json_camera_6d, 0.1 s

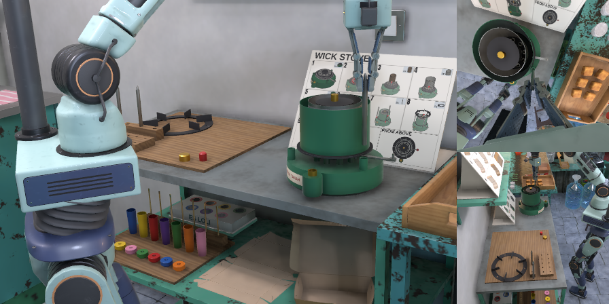R 302 -155 1328, 5 95 31, 99 -1 -12, 10. Base. Camera 1408, -5 -95 -31
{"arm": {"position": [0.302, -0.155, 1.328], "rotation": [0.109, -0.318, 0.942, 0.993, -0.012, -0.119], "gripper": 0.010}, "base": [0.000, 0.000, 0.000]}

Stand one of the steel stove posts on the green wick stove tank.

{"arm": {"position": [0.303, -0.139, 1.334], "rotation": [0.100, -0.318, 0.943, 0.994, -0.013, -0.110], "gripper": 0.000}, "base": [0.000, 0.000, 0.000]}
